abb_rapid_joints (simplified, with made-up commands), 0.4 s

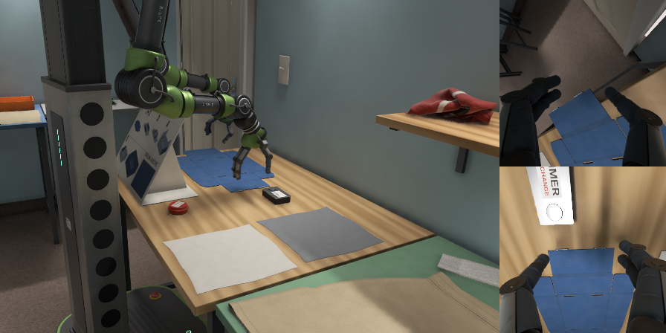R joints -6 -23 104 -14 -44 -158, 372 -205 72, -1 1 -100, -99 15 1, 104, tips 0 -60 147, 12 61 148, -12 61 148. L joints 5 18 60 10 -62 111, 576 312 58, -7 45 -89, 53 -74 -41, 65, tips 0 42 146, 12 -40 147, -12 -40 147. Torso joints 782. Base. Camera -481 -1243 537, 60 74 -32, 78 -62 3
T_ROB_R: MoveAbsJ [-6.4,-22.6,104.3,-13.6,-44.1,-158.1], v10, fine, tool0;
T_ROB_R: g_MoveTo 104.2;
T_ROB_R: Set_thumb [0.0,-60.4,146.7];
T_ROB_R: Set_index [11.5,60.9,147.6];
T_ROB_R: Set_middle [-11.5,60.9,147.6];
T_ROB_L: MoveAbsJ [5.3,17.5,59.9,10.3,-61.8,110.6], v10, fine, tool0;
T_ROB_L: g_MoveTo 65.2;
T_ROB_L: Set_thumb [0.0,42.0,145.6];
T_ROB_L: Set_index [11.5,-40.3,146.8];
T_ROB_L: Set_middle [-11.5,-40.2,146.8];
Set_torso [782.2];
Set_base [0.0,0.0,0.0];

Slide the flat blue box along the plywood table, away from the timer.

T_ROB_R: MoveAbsJ [-4.4,-20.7,93.8,-13.4,-34.6,-159.3], v150, fine, tool0;
T_ROB_R: g_MoveTo 110.4;
T_ROB_R: Set_thumb [0.0,-64.4,145.8];
T_ROB_R: Set_index [11.5,63.3,146.7];
T_ROB_R: Set_middle [-11.5,63.3,146.7];
T_ROB_L: MoveAbsJ [1.7,20.5,57.1,3.0,-49.6,127.7], v150, fine, tool0;
T_ROB_L: g_MoveTo 72.1;
T_ROB_L: Set_thumb [0.0,45.0,145.6];
T_ROB_L: Set_index [11.5,-44.3,146.8];
T_ROB_L: Set_middle [-11.5,-44.2,146.8];
